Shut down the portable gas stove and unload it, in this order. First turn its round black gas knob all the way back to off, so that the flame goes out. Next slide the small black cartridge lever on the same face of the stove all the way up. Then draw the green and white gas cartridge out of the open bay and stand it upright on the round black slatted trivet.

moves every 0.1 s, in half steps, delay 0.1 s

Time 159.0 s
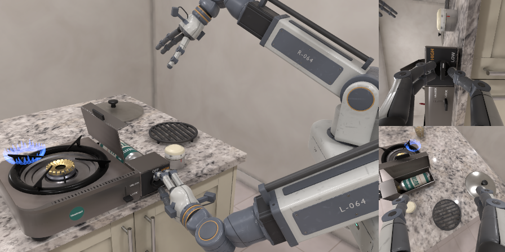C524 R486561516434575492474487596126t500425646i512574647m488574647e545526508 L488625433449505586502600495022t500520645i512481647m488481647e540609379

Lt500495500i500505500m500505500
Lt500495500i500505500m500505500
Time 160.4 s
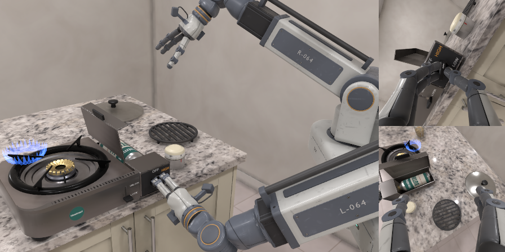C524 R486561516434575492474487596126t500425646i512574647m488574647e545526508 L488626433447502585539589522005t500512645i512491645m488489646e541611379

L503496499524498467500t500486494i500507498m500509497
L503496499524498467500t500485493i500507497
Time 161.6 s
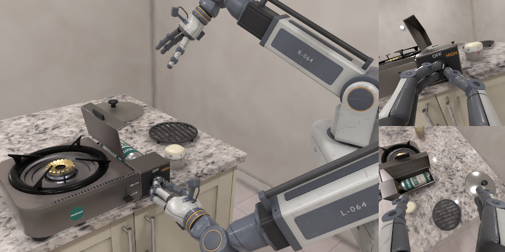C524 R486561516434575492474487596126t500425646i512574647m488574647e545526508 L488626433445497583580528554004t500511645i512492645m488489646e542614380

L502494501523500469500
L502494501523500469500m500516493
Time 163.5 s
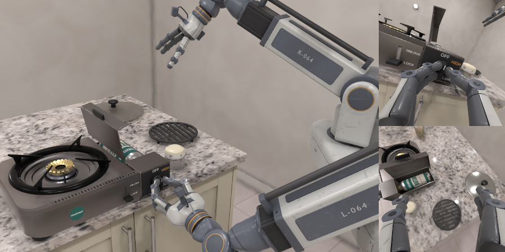C524 R486561516434575492474487596126t500425646i512574647m488574647e545526508 L488625433443492582579468552009t500514646i512492645m488485646e543616381

Lt500504499i500493500m500495500
Lt500505500i500493501m500495501
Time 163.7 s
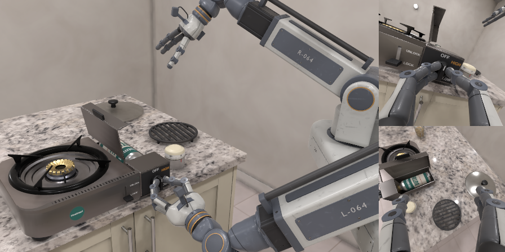C524 R486561516434575492474487596126t500425646i512574647m488574647e545526508 L488625433443492582579468552012t500515645i512490645m488484646e543616381

Lt500503500i500494501m500495501
L507500492500502500500t500503500i500494501m500492501
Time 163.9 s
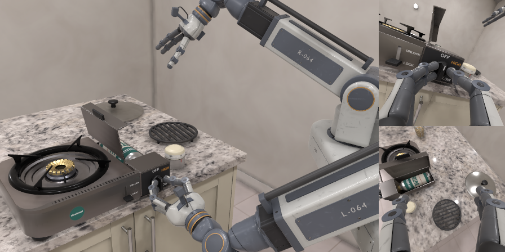C524 R486561516434575492474487596126t500425646i512574647m488574647e545526508 L488625433443492582579468552018t500518645i512485646m488482646e543616381

L518500478497504501500m500492501
L513502466491502504500m500497500
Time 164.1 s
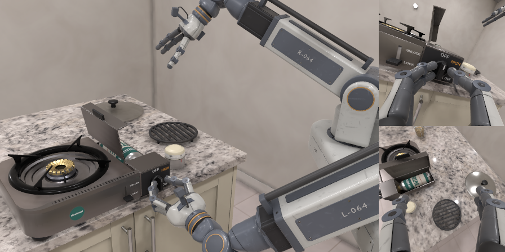C524 R486561516434575492474487596126t500425646i512574647m488574647e545526508 L489626432444492582580468551023t500520645i512482646m488478647e543616381

L495504465481500512500m500503500
R497504494505494499500t500508500i500492500m500492500 L477506468474496517500
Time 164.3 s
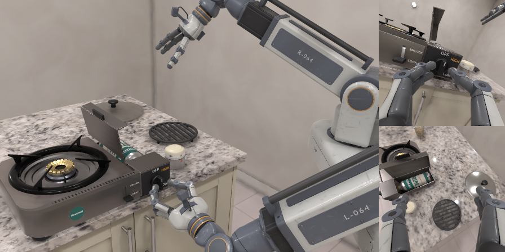C524 R486561516434575492474487596126t500425646i512574647m488574647e545526508 L490626429444494583580471552025t500520645i512481646m488476647e544615378

R491520483515482497500t500512500i500488500m500488500 L469506470468494519500
R486532473523472497500t500511500i500489500m500489500 L467508469467492518500
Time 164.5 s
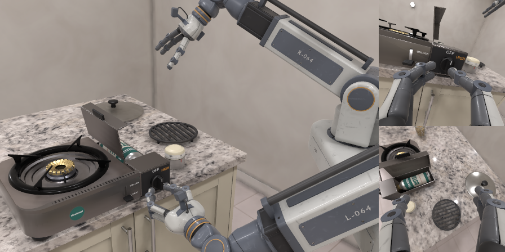C524 R485562516435575492471485595122t500430646i512569647m488569647e545526508 L487627426443499582581482556024t500521645i512480646m488479647e543614376

R485536470525468496500t500508499i500490499m500490499 L464508470468492519500m500501500
R487532471526466494500t500507500i500491500m500491500 L466508471468492519500
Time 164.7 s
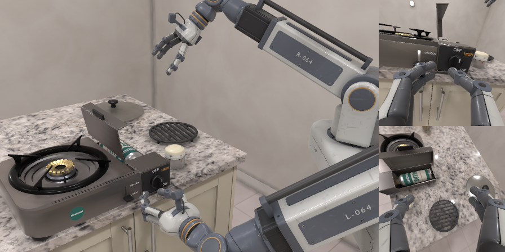C524 R484566513437577491461478589107t500437646i512561647m488561647e543528506 L483628423441505581581494559024t500521645i512480646m488479647e541612374

R487532471526466494500t500506500i500496500m500496500 L466508471468492519500
R487530471526468494500t500503500 L467508474469492517500
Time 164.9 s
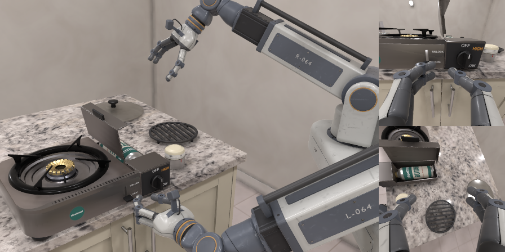C524 R482570510439579491450471582097t500441646i512556647m488556647e541530504 L479629420439509578579506561024t500521645i512480646m488480647e539611373

R487530471525468496500t500505501i500492500m500492500 L466508478472492516500
R487530471525468496500t500499500i500498500m500498500 L467504485479492513500
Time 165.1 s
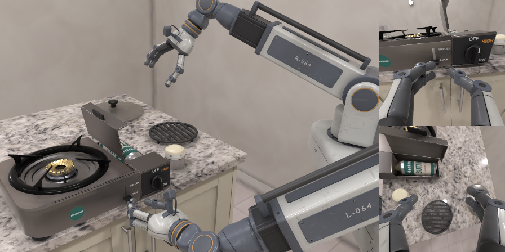C524 R481573507442581492441465573095t500444646i512555647m488555647e538532502 L476630417436514576577517562024t500521645i512480646m488480647e537610372

R488532472525468496500t500502500i500498500m500498500 L466502494486490508500
R488532472526468494500t500517499i500488500m500488500 L467500501494488503500
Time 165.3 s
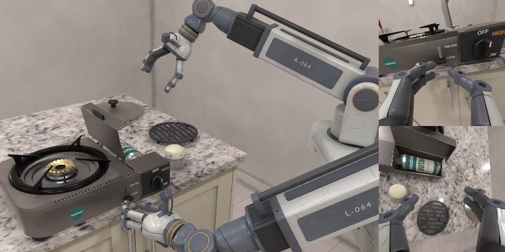C524 R479577504444582492433460562090t500444646i512552647m488552647e536534499 L472631416433516573574524563024t500521645i512480646m488480647e535610372

R488532472525468493500t500502500i500501500m500501500 L468500507497488501500
R488532472525468493500t500497499 L475492507500492500500
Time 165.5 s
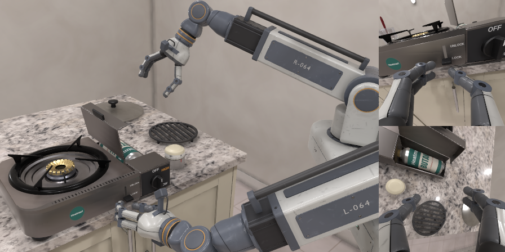C524 R478580502446584493426456550076t500453646i512546647m488546647e534536497 L469631416430517570571526565024t500521645i512480646m488480647e534609373

R488532472525468496500 L487480502
R488532472525468496500 L498468499
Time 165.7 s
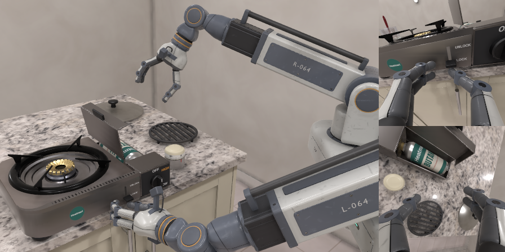C524 R477584499449586495420454538086t500448646i512551647m488551647e532538494 L466631417429517568570526567024t500521645i512480646m488480647e532609375

R488532472526468494500 L503464499
R490532473525468493500 L502464501t500499500
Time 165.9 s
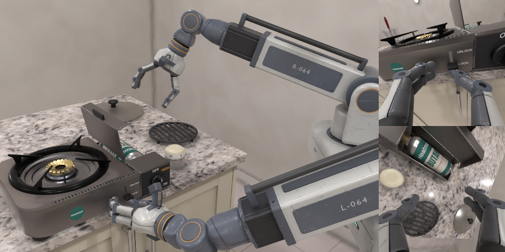C524 R475587496450587497415452524089t500446645i512552647m488552647e530540491 L466628417429517568570526567025t500521645i512480646m488480647e532607375

R488534472525468493500 L502470501
R488534472525468493500 L503476499
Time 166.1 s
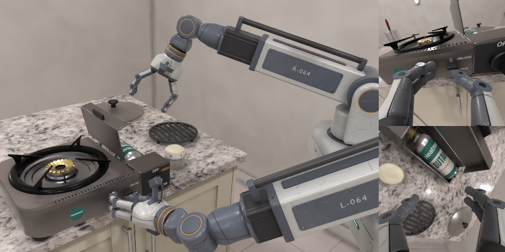C524 R474591494453588499412453510089t500446645i512552647m488552647e527542488 L466625417429517568570526567024t500521645i512480646m488480647e532605375

R488536472526468494500 L503484499
R488536472526468494500 L502494501
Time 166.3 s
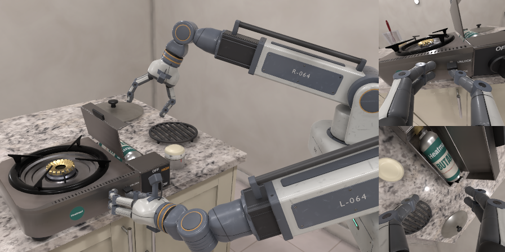C524 R473595491455589501411455496089t500446645i512552647m488552647e525544485 L466623417429517568570526567025t500522646i512480646m488480647e533603375

R487534471526468494500 L502502501t500499500
R484534472525468493500 L508504491
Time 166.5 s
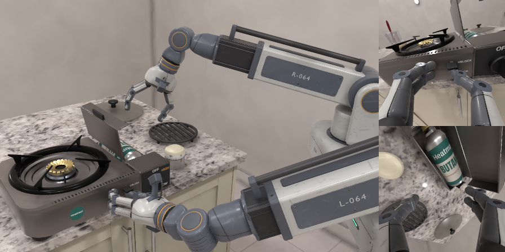C524 R471599488456590505411458482089t500446645i512552647m488552647e523547481 L466623417429517568570526567025t500522646i512480646m488480647e533603375

R482534471525468493500 L519500472499506497500t500499500
R479534472525470496500 L526488451498510492500t500509500i500491500m500491500
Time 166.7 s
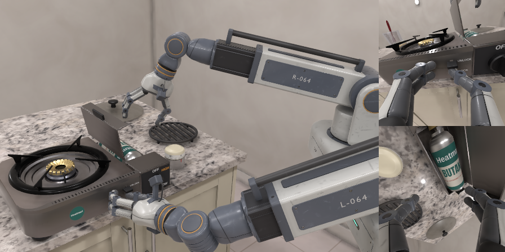C524 R469603486458590507413462469089t500446645i512552647m488552647e521550478 L467624416429516568570526567024t500521646i512480646m488480647e533603375

R477532468527468497500 L529470434495512481500t500517500i500483500m500483500
R476530470525470496500 L530458425492514474500t500516500i500483500m500484500
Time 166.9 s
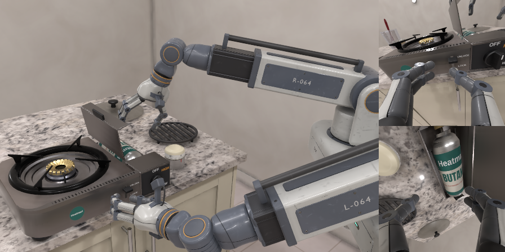C524 R467606483458590511417466456089t500446645i512552647m488552647e518553474 L469623410432519571573524564033t500526646i512476646m488476647e534602370

R476526470524472498500 L528452419489514471500
R479518476519478499500 L523462432492510474500m500495500
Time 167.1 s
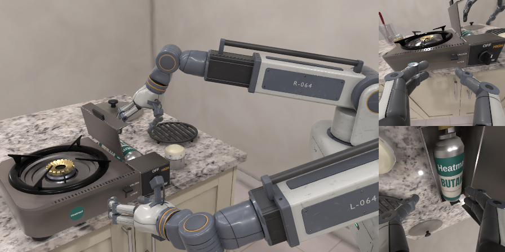C524 R464610480458590514421472445089t500446645i512552647m488552647e516556470 L473618403438528573578519559055t500537646i512465646m488465647e534595363

R489508487 L512478463
L506492490
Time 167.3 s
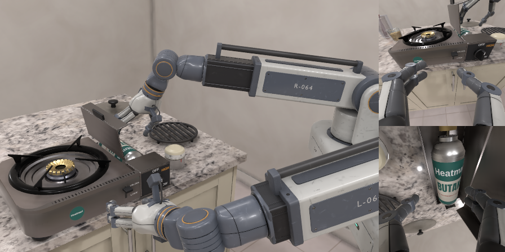C524 R462612478457589517426476438089t500446645i512552647m488552647e514558466 L475615396443535574581514556059t500538646i512462646m488463647e533589357

hold
L500496500500500500500
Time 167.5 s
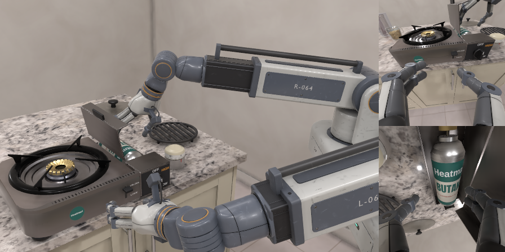C524 R462612478457589517426476437089t500446645i512552647m488552647e514559466 L475615396443535574582513556060t500539646i512462646m488462647e533587356

L500498500
hold
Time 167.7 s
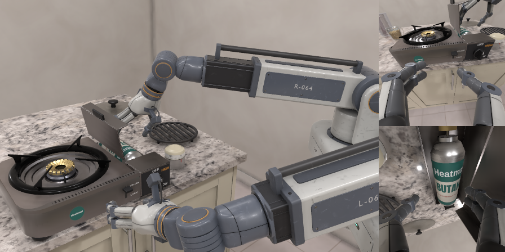C524 R462612478457589517426476438089t500446645i512552647m488552647e514559466 L475615396443535574582513556060t500539646i512462646m488462647e533587356

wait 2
R503496499
R504494500
hold
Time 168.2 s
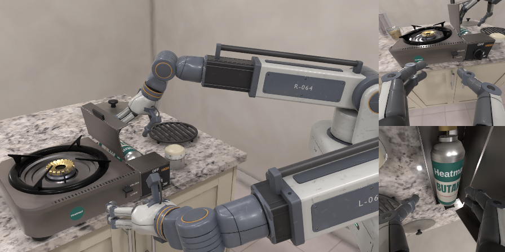C524 R462612478457589517426476438089t500446645i512552647m488552647e514559466 L475615396443535574582513556060t500539646i512462646m488462647e533587356

hold
hold
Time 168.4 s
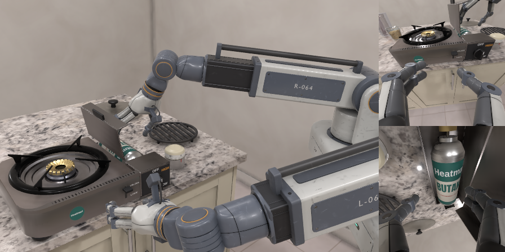C524 R462611478457589517426476438089t500446645i512552647m488552647e514558466 L475615396443535574582513556060t500539646i512462646m488462647e533587356

R493518500
R484538500
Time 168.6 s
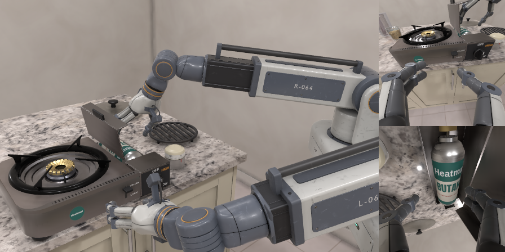C524 R462611478457589517426476438089t500446645i512552647m488552647e514558466 L475615396443535574582513556060t500539646i512462646m488462647e533587356

R480550498
R482546499
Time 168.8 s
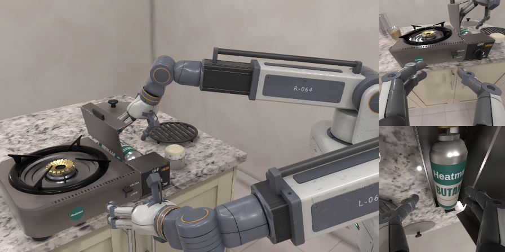C524 R460616478457589517426476438089t500446645i512552647m488552647e512561466 L475615396443535574582513556060t500539646i512462646m488462647e533587356

R489540498
R494536499
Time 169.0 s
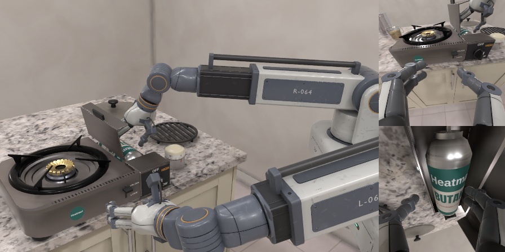C524 R458621478457589517426476438089t500446645i512552647m488552647e510565466 L475615396443535574582513556060t500539646i512462646m488462647e533587356

R498532499
R500532500
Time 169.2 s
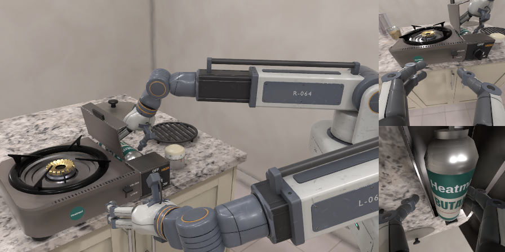C524 R458625478457589517426475438090t500446645i512554647m488553647e510568466 L475615396443535574582513556060t500539646i512462646m488462647e533587356

R500532500
R502530501t500507500i500501500m500499500
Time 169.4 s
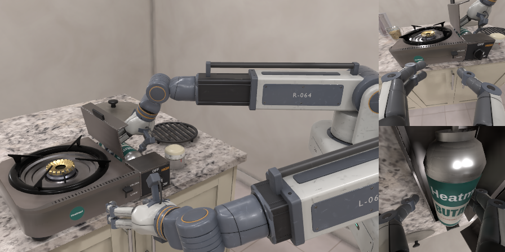C524 R458628477456588517426475438092t500446645i512555647m488556647e510571466 L475615396443535574582513556060t500539646i512462646m488462647e533587356

Ri500501500m500499500
R503500499504500498500t500510500m500499500
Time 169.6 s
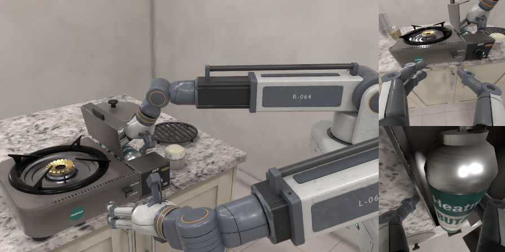C524 R458631477457589516426475438090t500449645i512555647m488558646e509574466 L475615396443535574582513556060t500539646i512462646m488462647e533587356

R501488498t500501500i500496500m500495501
R501486498502500497500t500511500i500487501m500485502
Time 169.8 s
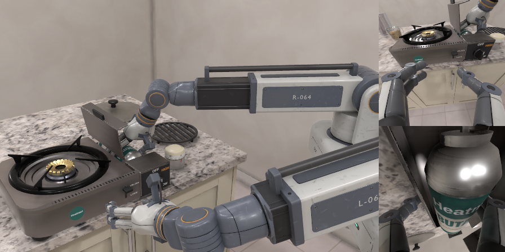C524 R458631477457589518426477437085t500455645i512555647m488558646e509574465 L475615396443535574582513556060t500539646i512462646m488462647e533587356

R500486500502500497500t500524496i500477499m500475500
R502488501t500533492i500471497m500469498
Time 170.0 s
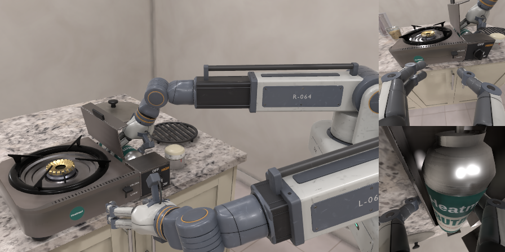C524 R457630477458589518425478437076t500458645i512550647m488553647e509573465 L475615396443535574582513556060t500539646i512462646m488462647e533587356

hold
R501492498t500536488i500476495m500470494
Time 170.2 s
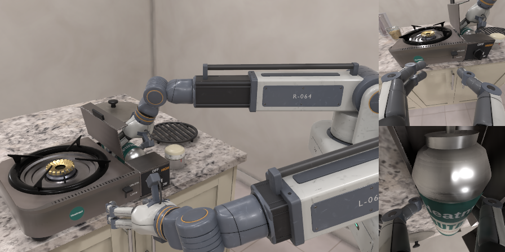C524 R458630477459589519425479437062t500463645i512539647m488545647e508573465 L475615396443535574582513556060t500539646i512462646m488462647e533587356

Rt500494501i500502500m500495499 L503496499
Rt500496501i500501500m500493499
